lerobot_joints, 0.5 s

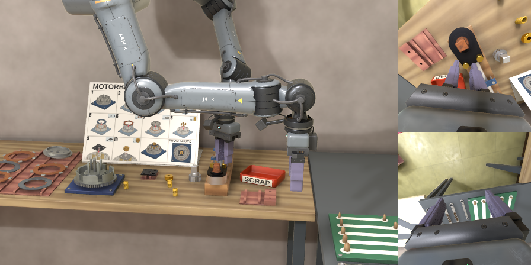R joints 12 0 0 83 0 -96 0, 505 -243 217, 0 0 -100, 0 100 0, 94. L joints 54 39 -113 95 -44 -31 -172, 301 210 104, 0 0 -100, -75 66 0, 27. Torso joints 752. Base. Camera 425 -1711 775, -10 95 -29, 99 11 0
{"right_j1.pos": 12.3, "right_j2.pos": 0.0, "right_j3.pos": -0.5, "right_j4.pos": 83.4, "right_j5.pos": 0.3, "right_j6.pos": -95.7, "right_j7.pos": 0.2, "right_grip.pos": 100, "left_j1.pos": 53.8, "left_j2.pos": 39.1, "left_j3.pos": -113.0, "left_j4.pos": 95.2, "left_j5.pos": -44.0, "left_j6.pos": -31.0, "left_j7.pos": -172.4, "left_grip.pos": 29, "t1.pos": 752.4, "forward.pos": 0.0, "left.pos": 0.0, "turn_left.pos": 0.0}

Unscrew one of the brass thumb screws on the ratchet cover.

{"right_j1.pos": 12.3, "right_j2.pos": -0.1, "right_j3.pos": -0.4, "right_j4.pos": 83.5, "right_j5.pos": 0.3, "right_j6.pos": -95.8, "right_j7.pos": 0.2, "right_grip.pos": 100, "left_j1.pos": 63.1, "left_j2.pos": 34.3, "left_j3.pos": -127.5, "left_j4.pos": 96.0, "left_j5.pos": -38.4, "left_j6.pos": -26.8, "left_j7.pos": -172.6, "left_grip.pos": 29, "t1.pos": 752.0, "forward.pos": -0.1, "left.pos": 0.1, "turn_left.pos": 0.0}
